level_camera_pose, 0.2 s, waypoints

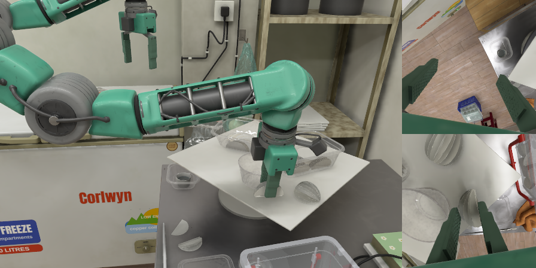R 148 405 578, -1 99 15, 8 15 -98, 30. L -181 226 980, 0 100 0, 76 0 -65, 104. Base. Camera 1424, 1 43 90, 100 -1 0
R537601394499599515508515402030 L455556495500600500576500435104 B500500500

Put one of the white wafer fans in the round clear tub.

R537593396496599515525515405029
